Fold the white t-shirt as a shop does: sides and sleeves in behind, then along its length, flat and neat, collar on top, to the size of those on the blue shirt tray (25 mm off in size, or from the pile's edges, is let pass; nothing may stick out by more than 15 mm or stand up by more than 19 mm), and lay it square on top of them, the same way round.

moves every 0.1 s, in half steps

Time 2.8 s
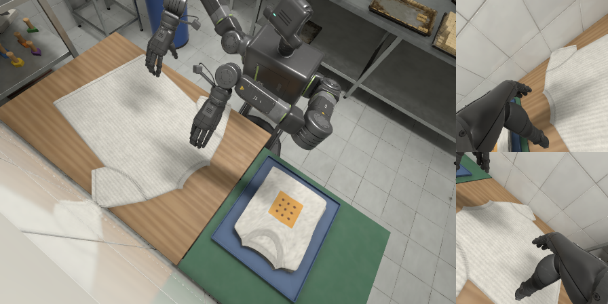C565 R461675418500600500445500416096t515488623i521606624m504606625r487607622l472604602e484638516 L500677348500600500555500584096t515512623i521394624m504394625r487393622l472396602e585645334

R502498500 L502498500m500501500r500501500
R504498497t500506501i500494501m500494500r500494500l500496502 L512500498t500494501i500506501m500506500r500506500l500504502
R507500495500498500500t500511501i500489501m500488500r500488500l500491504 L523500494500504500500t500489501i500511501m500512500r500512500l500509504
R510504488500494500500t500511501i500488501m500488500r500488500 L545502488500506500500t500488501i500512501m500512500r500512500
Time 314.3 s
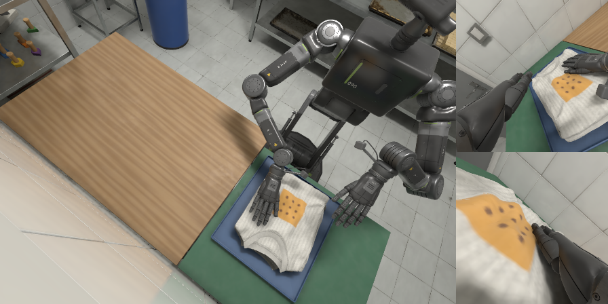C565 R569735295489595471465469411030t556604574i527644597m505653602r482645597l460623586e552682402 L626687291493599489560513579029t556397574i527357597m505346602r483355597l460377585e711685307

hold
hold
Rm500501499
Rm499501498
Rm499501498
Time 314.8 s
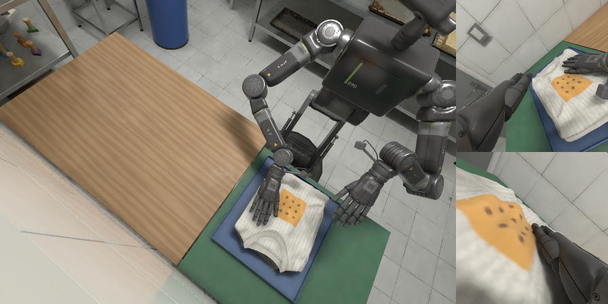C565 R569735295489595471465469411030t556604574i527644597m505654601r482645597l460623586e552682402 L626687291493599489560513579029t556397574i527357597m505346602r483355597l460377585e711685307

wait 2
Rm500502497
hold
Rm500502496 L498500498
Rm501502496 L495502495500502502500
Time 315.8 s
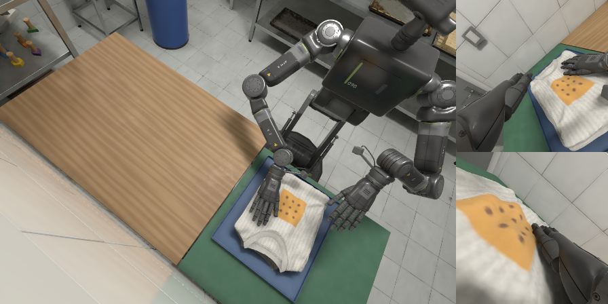C565 R569735295489595471465469411031t556604574i527644597m505657596r482645597l460623586e552682402 L623691287490599488565515574029t556397574i527357597m505346602r483355597l460377585e712686308

Rm500498504 L479528475497512505500
Rm500498504 L478530478497512505500
Rm500498503 L478534478497512505500
L478534480497514507500
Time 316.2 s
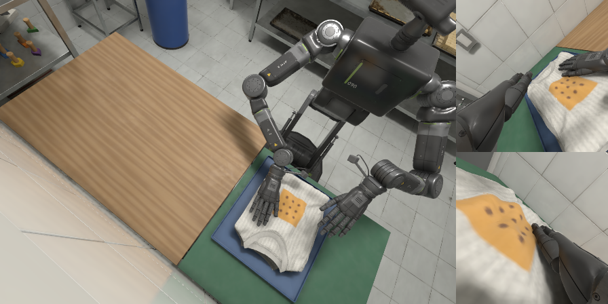C565 R569735295489595471465469411030t556604574i527644597m505654601r482645597l460623586e552682402 L618697282487598487571519568029t556397574i527357597m505346602r483355597l460377585e713688309

L478538481495514507500
L478540481495512505500
L479540483497512505500
L479542485497512505500
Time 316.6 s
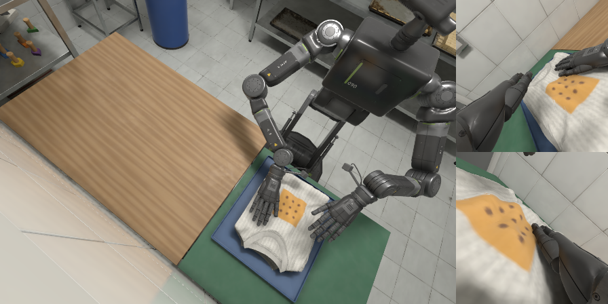C565 R569735295489595471465469411030t556604574i527644597m505654602r482645597l460623586e552682402 L614705278482597486576522561029t556397574i527357597m505346602r483355597l460377585e714690311

L479544487497512505500
Rm499499501 L478548488
L478550490498504502500
L478556492498504502500
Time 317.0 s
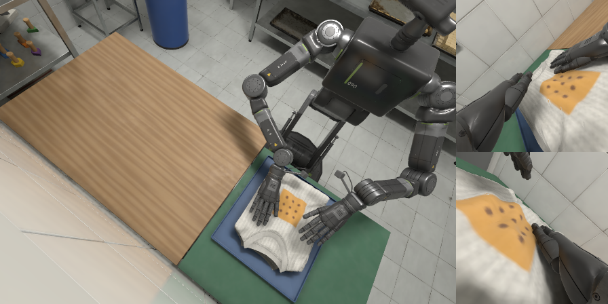C565 R569735295489595471465469411030t556604574i527644597m504653602r482645597l460623586e552682402 L609715276480597486578525557029t556397574i527357597m505346602r483355597l460377585e713693313

L481550495498504502500
L485540497
L490524500
hold
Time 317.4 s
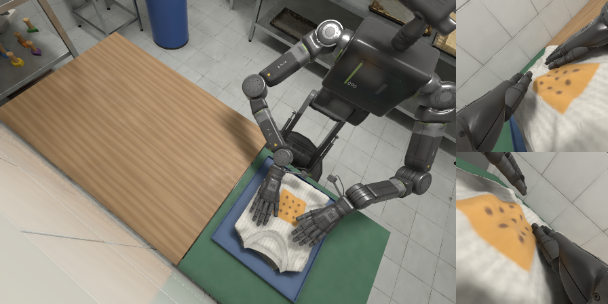C565 R569735295489595471465469411030t556604574i527644597m504653602r482645597l460623586e552682402 L606723275479597486579525556029t556397574i527357597m505346602r483355597l460377585e711696315

Rm500499500
hold
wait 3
Rm500500501
hold
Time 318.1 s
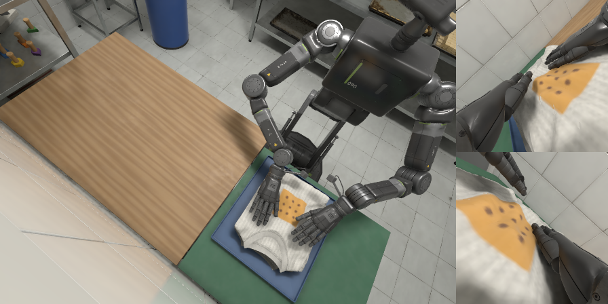C565 R569735295489595471465469411030t556604574i527644597m504653601r482645597l460623586e552682402 L606723275479597486579526556029t556397574i527357597m505346602r483355597l460377585e711696315

hold
hold
hold
L500502502
Rm501500500 L500504502
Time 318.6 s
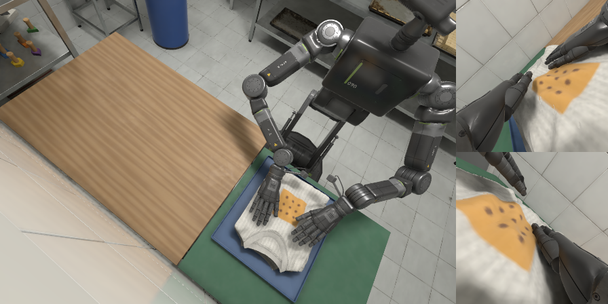C565 R569735295489595471465469411030t556604574i527644597m504653602r482645597l460623586e552682402 L606723275479597486579526556029t556397574i527357597m505346602r483355597l460377585e711696315

L500510502500502500500
L502512500
L502514500
L502514502498500500500
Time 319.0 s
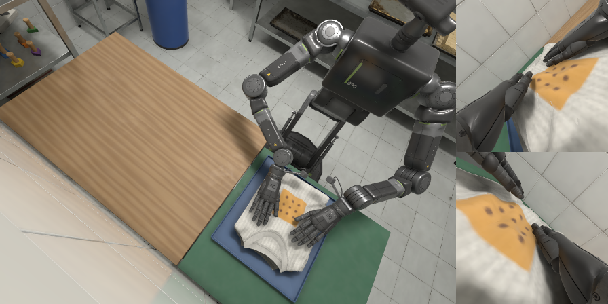C565 R569735295489595471465469411030t556604574i527644597m505654602r482645597l460623586e552682402 L606725274479597486579525555029t556397574i527357597m505346602r483355597l460377585e711697316

L500514502
L500514502
Rm500499501 L500514502
L500516502
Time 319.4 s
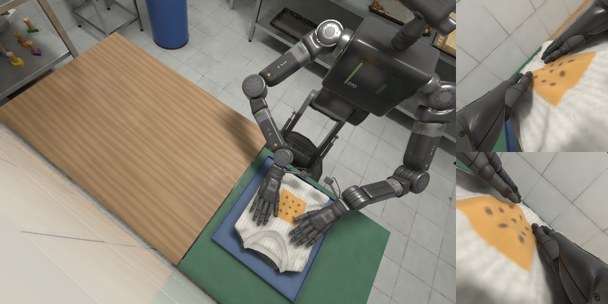C565 R569735295489595471465469411030t556604574i527644597m505653602r482645597l460623586e552682402 L606729275479597485579526555029t556397574i527357597m505346602r483355597l460377585e711698317

L500516502e502500500
L500514502
L502510500
L502506502
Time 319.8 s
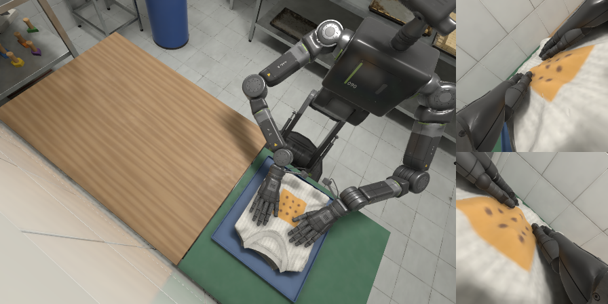C565 R569735295489595471465469411030t556604574i527644597m505653602r482645597l460623586e552682402 L606732274479597485579526555029t556397574i527357597m505346602r483355597l460377585e711698317

L502502502
L500500502
Rm499500500
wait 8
Rm501500500 L502498500
L504498499
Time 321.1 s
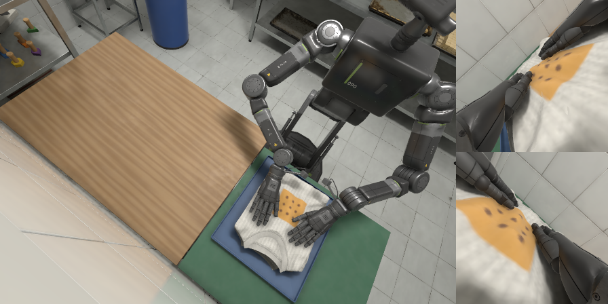C565 R569735295489595471465469411030t556604574i527644597m504653602r482645597l460623586e552682402 L606732274479597485579526555030t556397574i527357596m505346602r483355597l460377585e711698317

L506498499
L506498499
L508498497
L508498497
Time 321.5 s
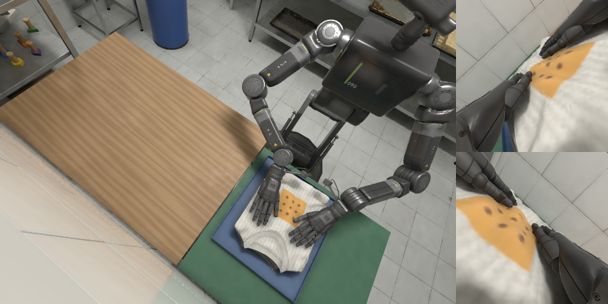C565 R569735295489595471465469411030t556604574i527644597m505653602r482645597l460623586e552682402 L607732274479597485580526555030t556397574i527357596m505346602r483355597l460377585e712698317

Rm500500501 L508498497
L508498499
L508498497
Rm499501499 L508498497
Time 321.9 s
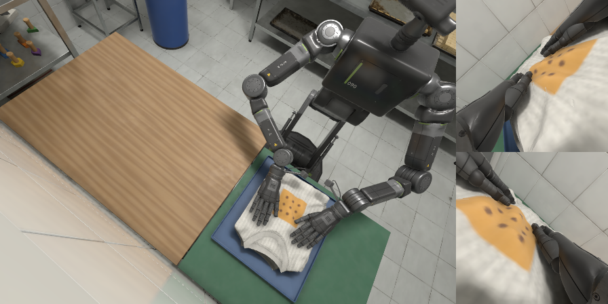C565 R569735295489595471465469411030t556604574i527644597m505654602r482645597l460623586e552682402 L609732273479597485579526555030t556397574i527357596m505346602r483355597l460377585e713698317

L506498497
Rm500501498 L506498499
L508498499
L508498499
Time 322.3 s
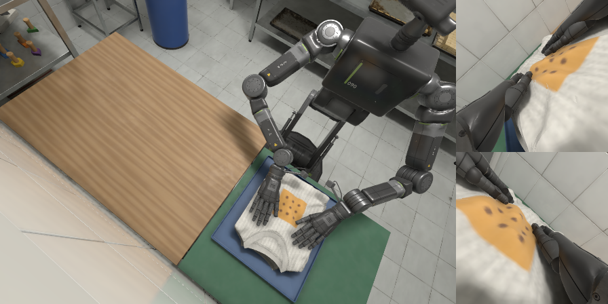C565 R569735295489595471465469411030t556604574i527644597m504653602r482645597l460623586e552682402 L610732272479597485579526555030t556397574i527357596m505346602r483355597l460377585e714697317

L506498497
Rm500502498 L504498499
Rm500502497
Rm500502496
Rm500502495
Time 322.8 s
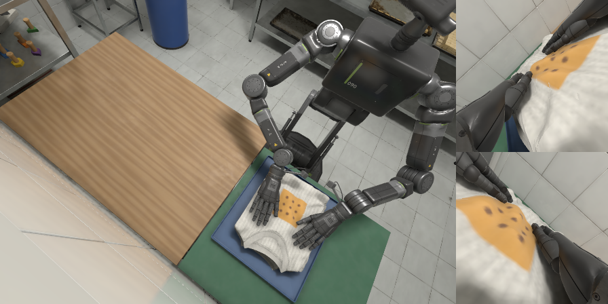C565 R569735295489595471465469411030t556604574i527644597m504653603r482645597l460623586e552682402 L610732272479597485579526555030t556397574i527357596m505346602r483355597l460377585e715697317

Rm500502496
Rm500502495
Rm500503494
hold
Rm500499502
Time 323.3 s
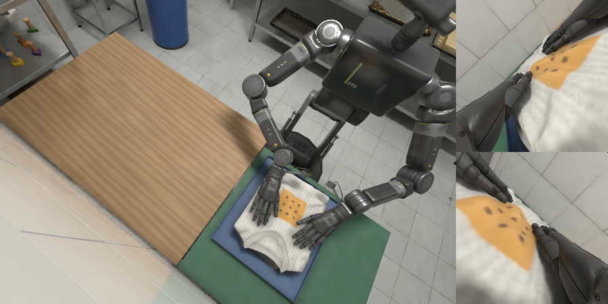C565 R569735295489595471465469411031t556604574i527644597m504656597r482645597l460623586e552682402 L610732272479597485579526555030t556397574i527357596m505346602r483355597l460377585e715697317

L500502502
L500504502
Rm500498502 L502506502
R500500500 L502506500
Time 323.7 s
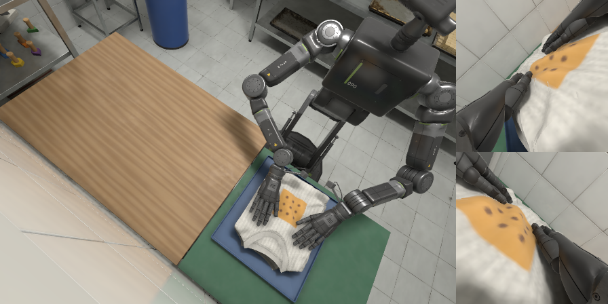C565 R569735295489595471465469411030t556604574i527644597m504654601r482645597l460623586e552682402 L610733272479597485579526555030t556397574i527357596m505346602r483355597l460377585e715697317

L502506500
hold
Rm500500501 Li500500501
L502500502m499501500
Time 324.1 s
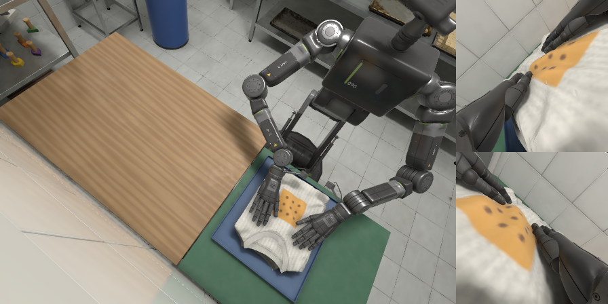C565 R569735295489595471465469411030t556604574i527644597m504654601r482645597l460623586e552682402 L610734272478596485579526555030t556397574i527357596m505346602r483355597l460377585e715698317

R502498502 L504500499t500499500
hold
R504498499 L506500499r499500501
L508500497i499501501m500501501
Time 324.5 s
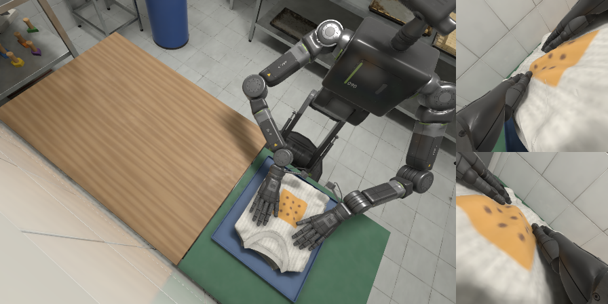C565 R569735295489595471465469411030t556604574i527644597m504654602r482645597l460623586e552682402 L611734272478596485580526555029t556396574i527356596m504346601r483355597l460377585e715698317

R504498499 L508500497m500501502
R504498499m500499501 L508498497r499500500
L509498496m499501502r499499499
R504500499 L511498494
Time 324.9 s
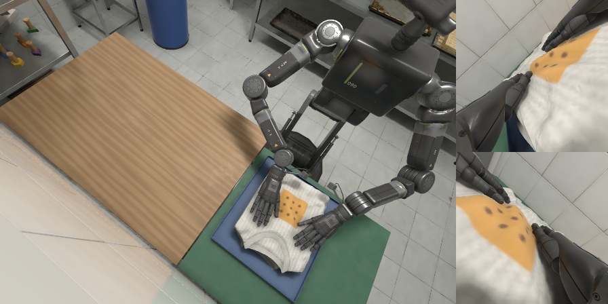C565 R569735294489595471465469412030t556604574i527644597m504653602r482645597l460623586e552682402 L612734271478596485580526555029t556396574i527357597m505346602r482354597l460377585e717697317

R506500499 L511500494r500500499
R506498499m501499500 L511500494m499502502r500500499
R506498499 L509500496
L508498497r499499498
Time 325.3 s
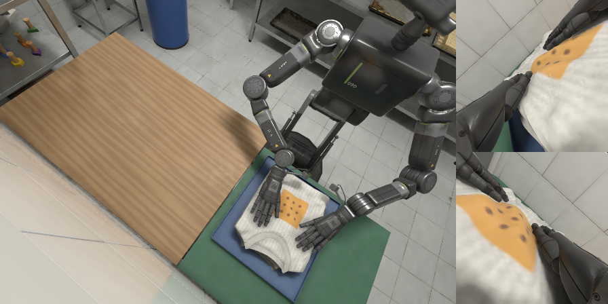C565 R570735294489595471465469412030t556604574i526644597m504653602r482645597l460623586e553682401 L614734270478596485580526554029t556396574i527357597m505347602r483356598l460377585e718697317

R504498499m501500500 Lr499499497
Lm498502501r499499497
Lr499498495
Lm499501501r499496493
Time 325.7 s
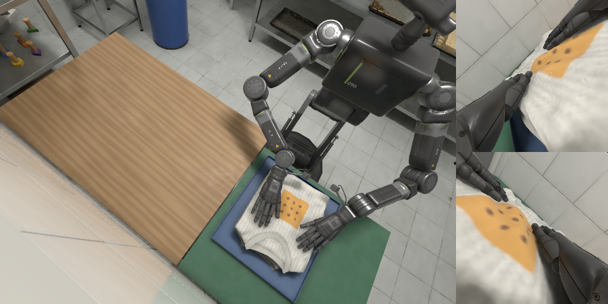C565 R570735294489595471465469412030t556604574i526644597m504653601r482645597l460623586e553682401 L615734269479596485580526555028t556396574i526357597m504348602r482355598l460377585e718696316

Lr499496492
Lr500500501
Rm501500501 Lr500501503
Lr501502504
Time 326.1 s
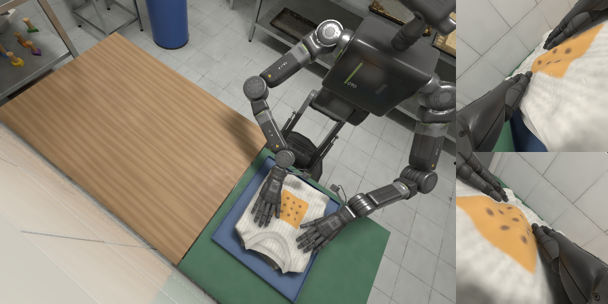C565 R570735293489595471465469411030t556604574i526644597m505653601r482645597l460623586e553682401 L615734269479597485580526555029t556396574i526357597m504347602r482353595l460377585e718696316

Lm499500501r501502503
Rm500499501 Lm500500501
L502500502
hold
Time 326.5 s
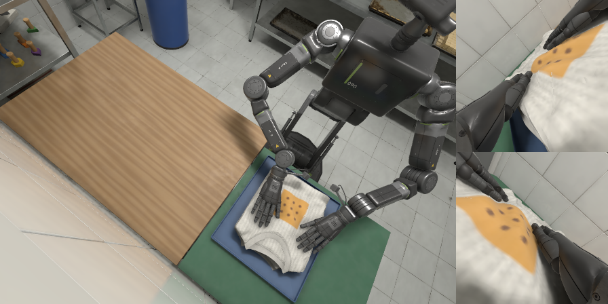C565 R570735293489595471465469411030t556604574i527644597m505653602r482645597l460623586e553682401 L615734269479597485579526555029t556396574i526357597m504346602r483355597l460377585e718696316

R500496502
R500492502 Lm500501500
R500490500 Li501500500
R500490500
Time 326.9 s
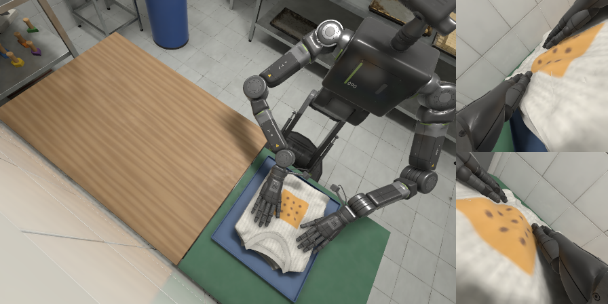C565 R570734293489595471465469411030t556604574i527644597m505653602r482645597l460623586e553682401 L615734269478596485579526555029t556396574i527357597m504347602r483355597l460377585e718697317

R500488500
R502484502
R500484502
R500484502 Li499500501
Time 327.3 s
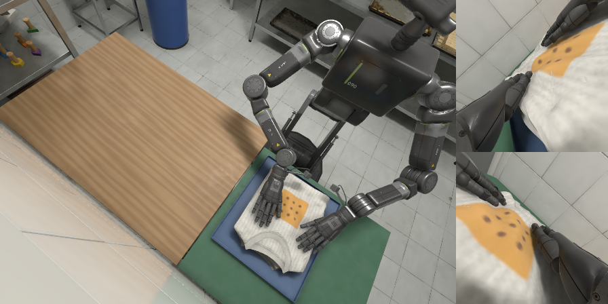C565 R570732293489595471466469411030t556604574i527644597m505653602r482645597l460623586e552681401 L615734269479597485579526555029t556396574i527356597m504347601r483355597l460377585e718697317

R500484502
R500482502m500500499 L500496500
R500482502 L500492500m500501502
R500482502 L500488502
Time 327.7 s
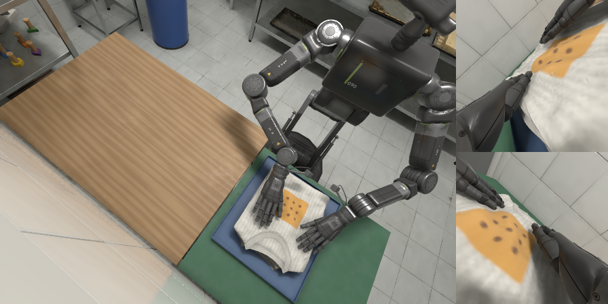C565 R570729293489595471465469411029t556604574i527644597m505653602r482645597l460623586e551680401 L615734269479597485580526555029t556396574i527356597m504347602r483355597l460377585e718696316

R500482502 L500482502i500500499
R500480502 L500476502
R500480502m500500501 L500472502m500500499
R500478502 L500470502m500499499
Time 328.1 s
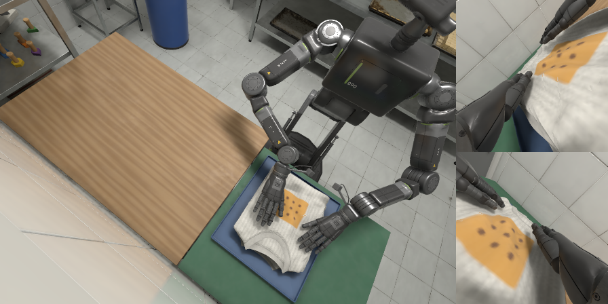C565 R570726294489595471466469411030t556604574i527644597m505653602r482645597l460623586e551678401 L615730269479597485579526555028t556396574i527357596m504348603r483355598l460377585e719695315

R500476502502502500500 L500466502500498500500
R503474504 L503462504502496498500
R508472509504504497500e493482493 L504458509502492498500i500500501
R508470513504504497500 L508456513504490497500
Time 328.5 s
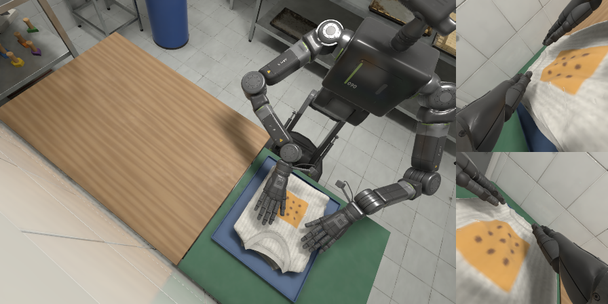C565 R571721294489596473463471412030t556604574i527644597m505653602r482645597l460623586e550676400 L615723270480597485578525558029t556396574i527356596m504346602r483355598l460377585e718694314

R511466516506504497500 L509452519502490498500
R511464518506504499500 L511450518502492498500i500500499
R511464518504504499500 L512452520502492498500i500499498
R512466520504504497500 L511454518504492497500i500500499
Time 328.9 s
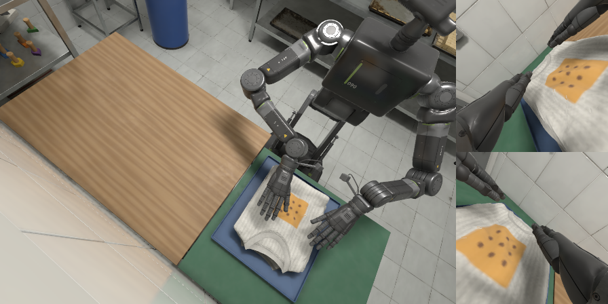C565 R573715298490597476461474412030t556604574i527644597m505653602r482645597l460623586e548673400 L618714273482597486574523563029t556396574i527356596m504346602r483355598l460377585e719693313

R510466521504504497500 L510458521504492497500
R510464523506504497500 L510460521504492497500i500501501
R508464525 L510462521502492498500
R507464527504502499500 L512460520502492498500
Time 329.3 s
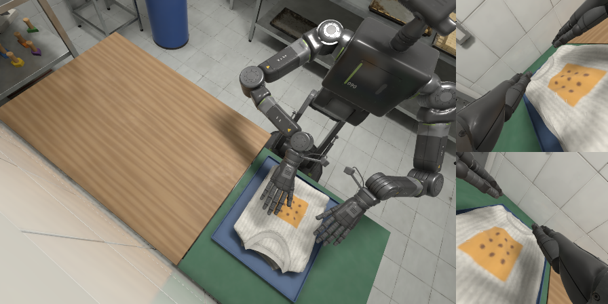C565 R575708302491597479458477412030t556604574i527644597m505653602r482645597l460623586e547670401 L620707277485598487571520567029t556396574i527357596m504346602r483355598l460377585e718691312

R505466530504504499500e487478508 L512462520502492498500
R504464532506504497500 L510462523502492498500
R502464534 L510462523502492498500
R500464536504502499500 L510464525502492498500e492484487
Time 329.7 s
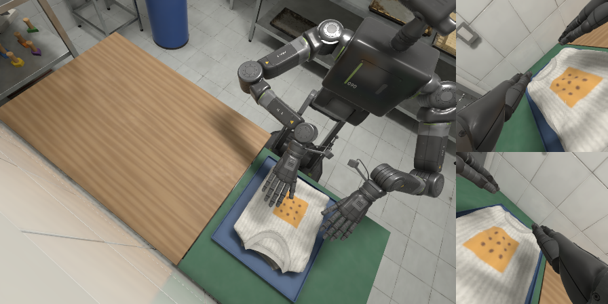C565 R576703307492598482456480412030t556604574i527644597m505653602r482645597l460623586e544667403 L621700280486598487568519571029t556396574i527357597m504346602r483355598l460377585e717690311

R499464539504504499500 L512464524503494495500e492484487
R499462541506504497500 L513466526503494495500e490488490
R499464541506504497500 L513466526502492498500e488492492
R499464543 L513470526502492498500
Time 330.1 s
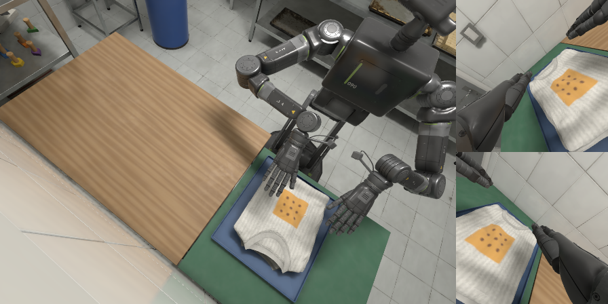C565 R575695316492599485454483413030t556604574i527644597m505653602r482645597l460623586e542663406 L624693286489599488564516575029t556396574i527357597m504346602r483355598l460377585e715687308

R499466541504502499500 L510472525502494498500
R498470537504502499500 L510474521502494498500
R497474531504502499500 L509480519502494498500
R499478527502502500500 L509482517
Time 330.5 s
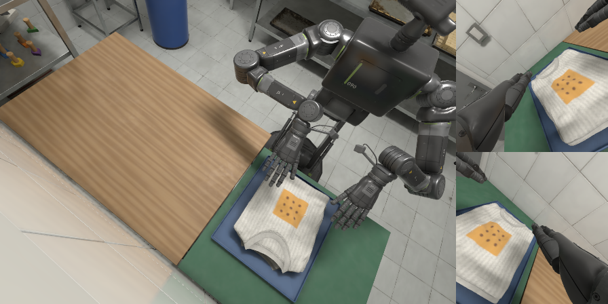C565 R575690322493599487453485413030t556604574i527644597m505653602r482645597l460623586e539660410 L626689289491599488561515578029t556396574i527357597m504346602r483355598l460377585e713686307

R500482522502502500500 L507486515502498500500
R501486518 L504488511502498500500
R500490512
L503496504
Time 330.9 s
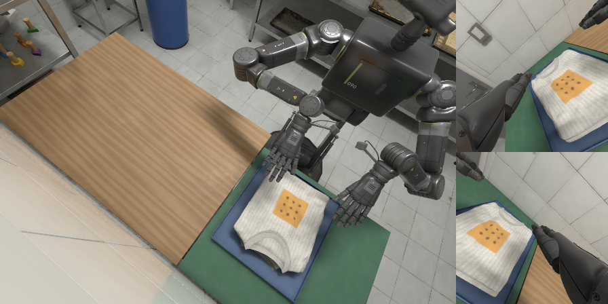C565 R574688326493599488452486414030t556604574i527644597m505653602r482645597l460623586e539659411 L627687291491599489560514579029t556396574i527357597m504346602r483355598l460377585e712685307

hold
hold
hold
L500498502
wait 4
Ll502504505
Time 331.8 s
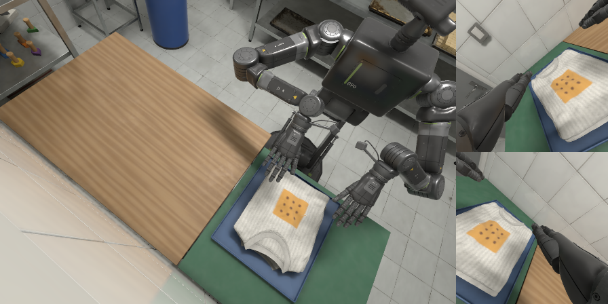C565 R574688325493599488452486414030t556604574i527644597m505653602r482645597l460623586e538659412 L627688291491599489560514579029t556396574i527357597m504346602r483355598l460377585e712685307

Ll504502503
Ll504502503
Ll503502503
Ll502503503
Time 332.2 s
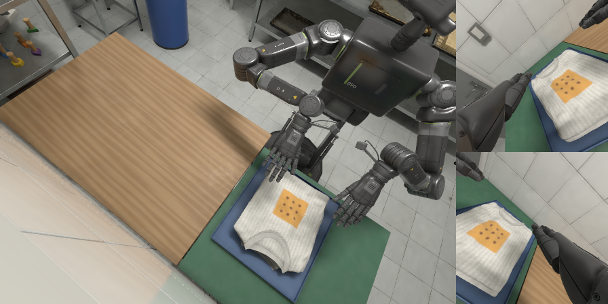C565 R574688325493599488452486414030t556604574i527644597m505653602r482645597l460623586e538659412 L627687291491599489560514579029t556396574i527357597m504346602r483355598l464379589e712685307

Ll501505505
Ll501507506
Ll501507506
Ll501506505
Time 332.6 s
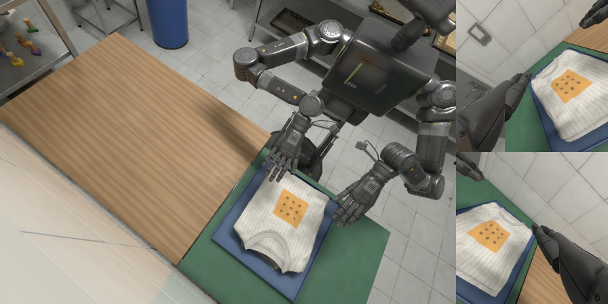C565 R574688325493599488452486414030t556604574i527644597m505653602r482645597l460623586e538659412 L627687291491599489560514579029t556396574i527357597m504346602r483355598l466390598e712685307

hold
hold
L499500496
L496504491498500502500
L491508483
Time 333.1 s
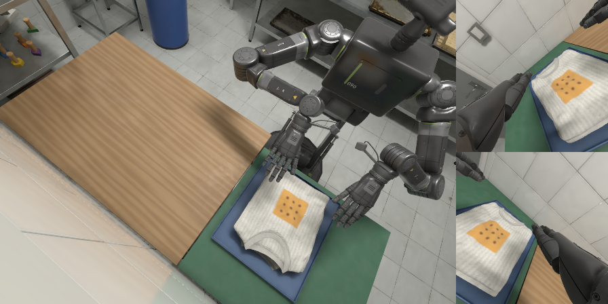C565 R574688326493599488452486414030t556604574i527644597m505653602r482645597l460623586e538659412 L626688290491599489560514579029t556396574i527357597m504346602r483355598l466392600e712685307

L490510479499502504500
L486512476
L485516470499502506500
L480520467499502506500
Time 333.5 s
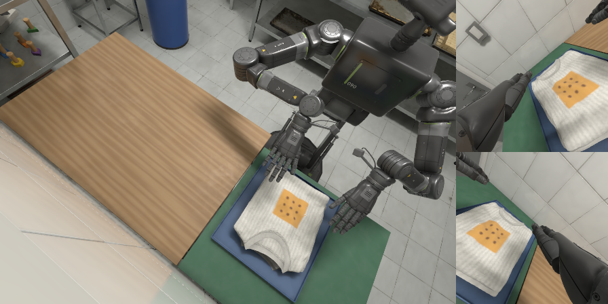C565 R574688325493599488452486414030t556604574i527644597m505653602r482645597l460623586e538659412 L624690286489599489561515578029t556396574i527357597m504346602r483355598l466392600e712686308

L481522461499502508500
L479524461499502508500
L479526461497502509500
L479526463497502509500
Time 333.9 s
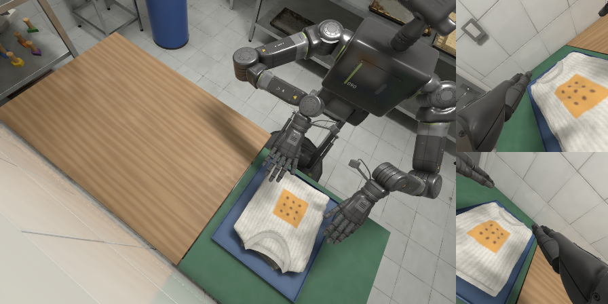C565 R574688325493599488452486414030t556604574i527644597m505653602r482645597l460623586e538659412 L619696277484598489561519577029t556396574i527357597m504346602r483355598l466392600e713688309

L480526465497502509500
L482528469499502508500
L483528471499502508500
L485528472497502509500
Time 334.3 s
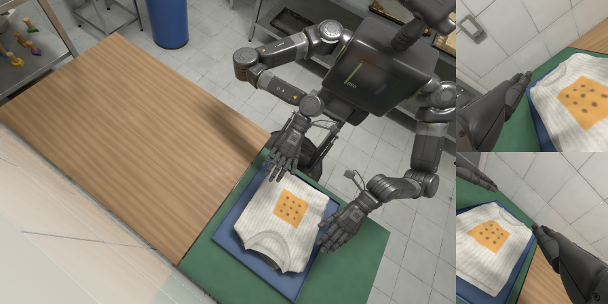C565 R574688325493599488452486414030t556604574i527644597m505653602r482645597l460623586e538659412 L615702271478597489561522576029t556396574i527357597m504346602r483355598l466392600e712690310

L485528474497502509500
L488530478497502509500
L488530480497502509500
L491530481
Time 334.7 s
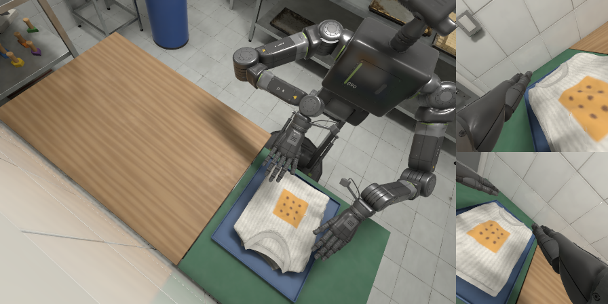C565 R574688325493599488452486414030t556604574i527644597m505653602r482645597l460623586e538659412 L612708266473596488561527574029t556396574i527357597m504346602r483355598l466392600e712693312

L489530484499500506500
L489534486499500506500
L490536488497500505500
L492536487497500505500e497506507
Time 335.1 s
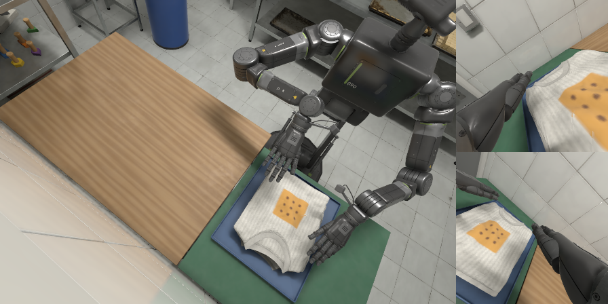C565 R574688325493599488452486414030t556604574i527644597m505653602r482645597l460623586e538659412 L609714263470595487560529574029t556396574i527357597m504346602r483355598l466392600e711695314

L492536489497502505500
L492536491497502505500
L493534493497500505500
L495530495499500504500
